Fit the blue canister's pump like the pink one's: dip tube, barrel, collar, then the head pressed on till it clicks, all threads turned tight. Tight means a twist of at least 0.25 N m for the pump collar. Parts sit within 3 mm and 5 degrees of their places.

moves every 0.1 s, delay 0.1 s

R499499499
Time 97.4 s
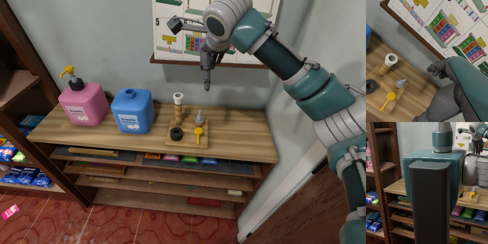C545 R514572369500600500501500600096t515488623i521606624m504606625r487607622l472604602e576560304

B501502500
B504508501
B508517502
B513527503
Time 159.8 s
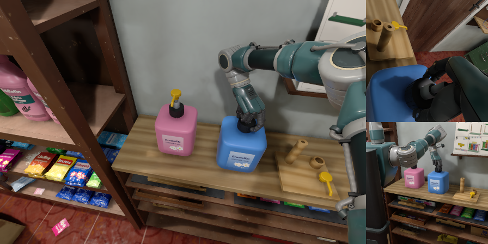C545 R552610358500600500559499419055t515511624i523581625m506580626r490543556l478542551e564534307

R499499499500446500500t500494500i500506500m500506500r500499502l500499501e517484488
R500499498500444499500t499494500i500508500m501509499r500500504l501498503e528493486
R499501498500444499500i500506500m501507499r500499504l501498506e539504483
R499500499500444499500i500502500m500503500r500498506l500499504e542507480
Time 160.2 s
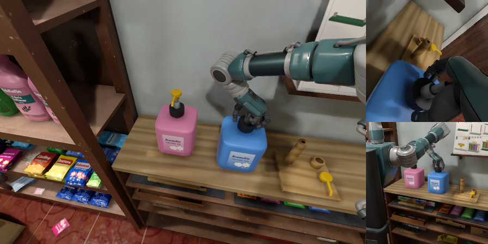C545 R553610358500600500600500491070t515505625i524590625m506590625r490542559l478540554e575529301

R499500499500444500500m500499500r500498505l500500502e544511477
R499499499501444499500i500499500r500499504l500500502
R499500499501444499500e545512468
R499500499500444499500r500500502
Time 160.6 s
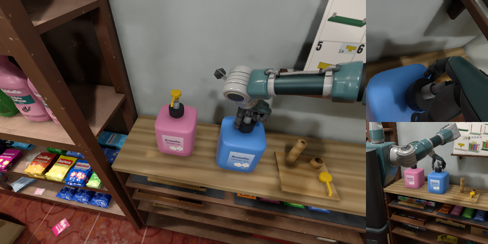C545 R552610358500600500577500564070t515504624i523589625m506589625r490540565l478540558e592533290

R500500499500444500500l501500501
R501500500500445500500
R501500500501450500500
R500500500501455500500l500499501
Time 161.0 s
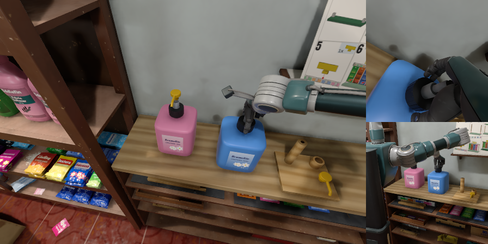C545 R552611358500600500511500599070t515504624i524589625m506589625r490540566l479540559e606538276

R500499500501464500500e511503484
R500499500500480500500
hold
hold
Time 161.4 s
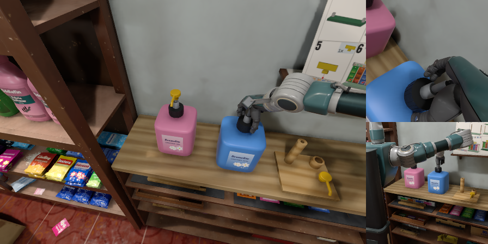C545 R552610358500600500478500597070t515504624i524589625m506589625r490540566l478539559e608538273

Rl501500500
Rt500504500i500496500m500496500
R499500499500501500500i500495500m500495500
R499500499500502500500t500504500m500495500e502506499
R499500499500503500500t500504500i500495500m500495500e503510499
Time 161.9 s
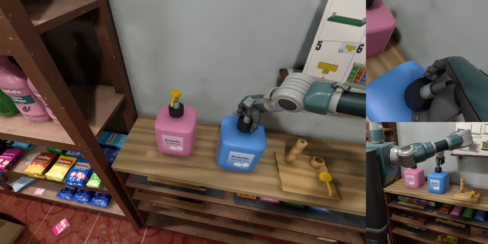C545 R552611358500600500479500598063t515507625i523585625m506585625r490540566l479539559e608539273

R500500498500503500500t500504500i500495500m500495500
R499499499500503500500t500504500i500495500m500495500
Rt500504500i500495500m500495500
R498499499501502500500t500499500i500501500m500495500
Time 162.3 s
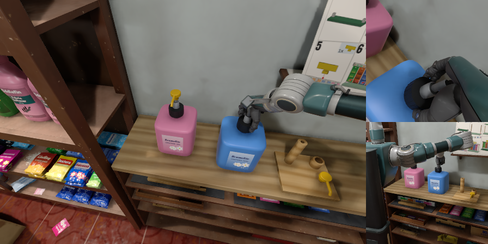C545 R553611358500600500482500598054t515511625i524581626m506580625r490540566l479539559e609541272

R499499498501509500500t500503500i500499500m500499500
R498500498500525500500t501517498i499493499m500494498r500500498l500500498
R498500498499539500500t502529495i499486498m500488496r500500497
R498500499500545500500t503532493i499483497m500485495l501500497e480494526
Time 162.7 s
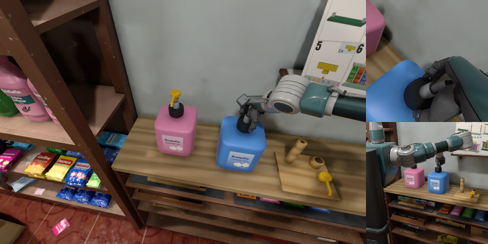C545 R553611358500600500498500600052t514512624i524580625m506578625r490540566l479539559e608541274

R498500499500546500500t504532493i499482497m499483496r500500497l501501497
R498500499500546500500t505533492m499483496r500500497
R498500500500547501500i498483497r500500497l500500498e469496532
R498500500500547500500t506533492r500500497l500500498
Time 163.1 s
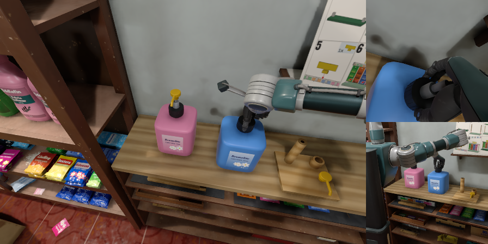C545 R553611358500600500564500577049t513513624i524578625m506577625r490540561l479540555e596538288

R497500500499543500500
R497500500499533500500r500501497l500501498
R498501500500525500500e482500514
R498501500500521500500e484497511
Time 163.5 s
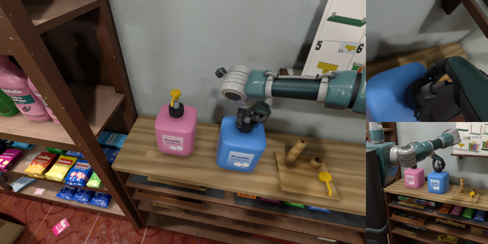C545 R553611358500600500593500537049t513513624i524578625m505577625r490540559l478540553e589539295

R498500500500520501500r500501499l500501499
R498501500500520501500
R498501501500520501500
R498501501500520501500t506533492r500501499e488503508
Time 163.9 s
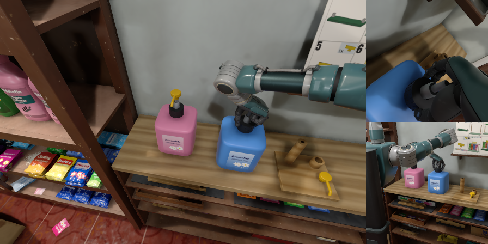C545 R553611358500600500600500509049t514513624i524578625m506577625r490541557l478541552e583539299

R498501501500520501500
R498501501500520500500
R498501501500520501500
R499501501500520501500e490503506
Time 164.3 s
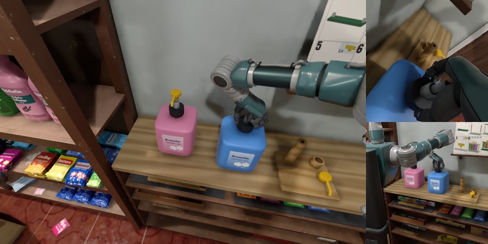C545 R553611358501600500597499478049t513514624i524578625m505577625r490542556l478541551e578541303

R499502500500520501500t508533492i498483497r499501499e489498505
R499502500500520501500e487496506
R498501500500520501500
R499501500500520501500e491504505
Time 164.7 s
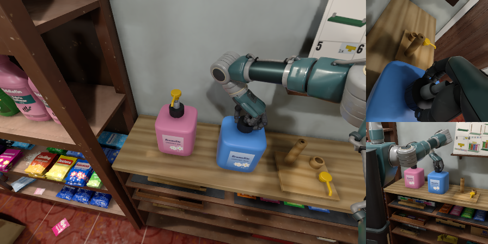C545 R553611358500600500588500452049t511514624i524578625m506577625r489543556l478541551e573540305

R499499499500497500500t512533492
hold
Rt515533492
R500500500
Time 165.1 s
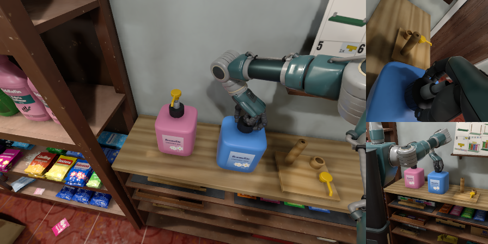C545 R553611358501600500588499452049t513513624i524578625m506577625r489543556l478541551e573539305

hold
Rt508526495i498487498m500488497
R500499500t503509499i499496499m500496499
Rt500499500i500501500m500501500
R500498500t500499500i500501500m500501500
Rt501499500i500502500m500502500
R499497499t501499500i500502500m500502500
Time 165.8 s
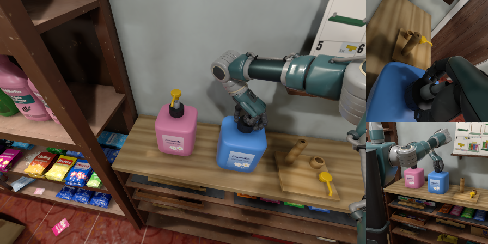C545 R553611358501600500588499452054t512510624i524580625m506579625r489543556l478541551e574539304

R499496499t502495500i500505500m500505500r500499501l500499501
R499489498t502491500i500510500m500510500r500499502l501499504
R498480498t502488500i500515500m500514500r500498506l500499503e498487498
R498466498t501489500i500514500m500514500r500499504l501499505e496477496
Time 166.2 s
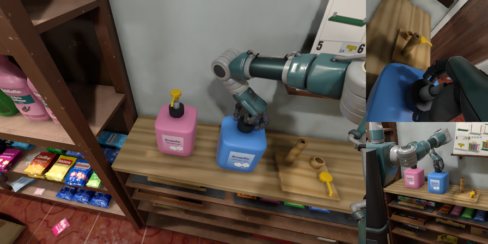C545 R553609358501600500588500452064t514506624i524585625m506584626r490542557l478541553e574538304

R498457499i500508500r501497504l501499504e496474494
R498461499r501498503l501499504e497480494
R499472498r500499503l500500502e496485496
R500485499l500500502e496491498
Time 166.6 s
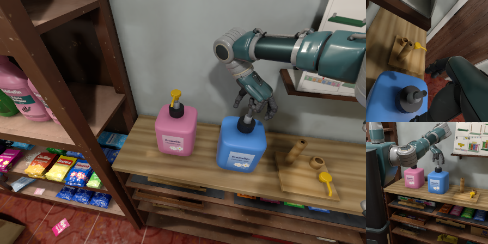C545 R553593358500600500588500452089t515495624i524599626m506598626r491539563l479539558e573527301

hold
Rr500501501
Rr500501501
hold
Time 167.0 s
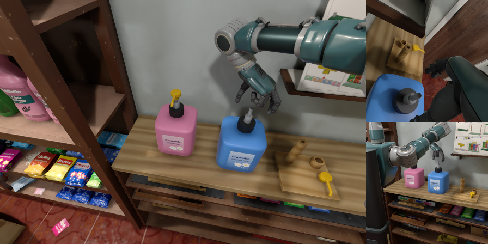C545 R553591358500600500588499452089t515495624i524599626m506598626r490540565l478539560e572526301

Ri499501500m500494499r500500501
Rt500497500i496503500m499472492
Rt500495499i493505499m499452471
Rt500494499i493505498m500456455
Rm501476461
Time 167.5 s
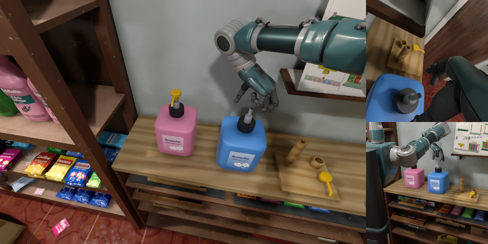C545 R553591358500600500588499452075t515491624i518603625m505558607r490540566l478539560e572526301

Rm501493479
Rm501499492
hold
hold
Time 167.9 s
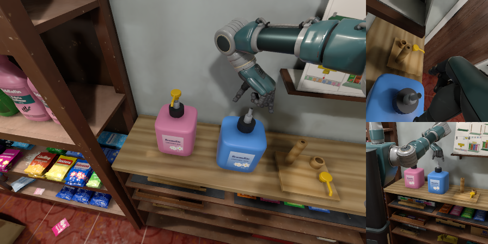C545 R553591358500600500588499452070t515488623i516602625m506544576r490540566l478539560e572526301

R503497491500497500500t500509501i499495500
R508495483501493500500t500514501i499490500
R519497475501488500500t500515501i500490500
R529503471501485499500t500511500i500494499
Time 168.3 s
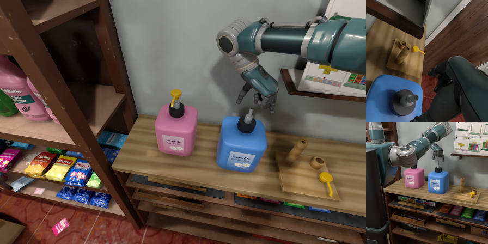C545 R555590355501600500590500456059t515496624i515596626m506544575r490540566l478539560e576525298

R537514473501483499500
R540523478501483499500i500496500e539507471
R541530483500483499500t500508500i500492500m500500499r500500499l501500499
R540532486501484499500t500501500i500499500m500499500r500501500l501500500
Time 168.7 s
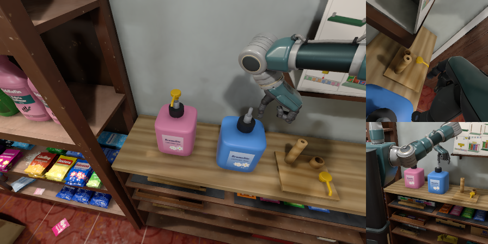C545 R569595345501600502597500477045t515507624i515589626m506544575r490540566l478539560e592525287

R540533486501485499500t500499500i500500499
R541533485501485499500i500501500r500500501e536535467
R541533485501485499500e536544463
R542533484501485499500e532542459
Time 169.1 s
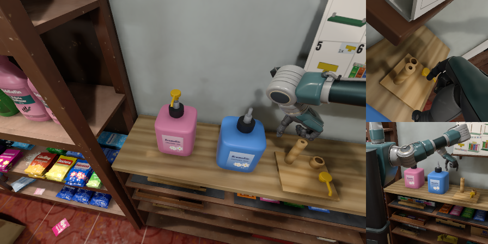C545 R588610339501600503600499502042t515508624i515586625m506543575r490540566l479539560e610539270

R542532484501485498500e526536457
R541531484501485498500e522529455
R541532484502485499500e517526456
R541532485502485499500e514520457
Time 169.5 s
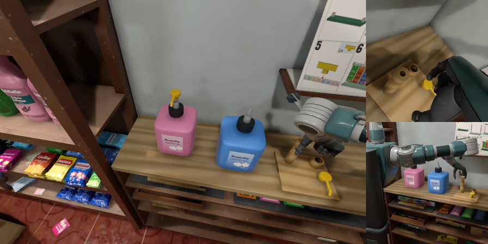C545 R603622334501600504598498520042t515507624i515586626m506543575r490540566l479539560e617550258

R540532484501485499500e509516461
R538529485501486499500
R530523488501489499500
R521516491501492499500
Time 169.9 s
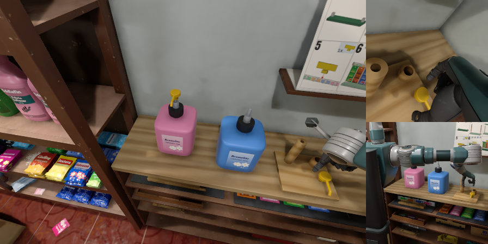C545 R621636328501600506591497542042t515507624i515586626m506543575r490540566l479539560e621557240

R510508496
R503502498501499500500
hold
R498499499
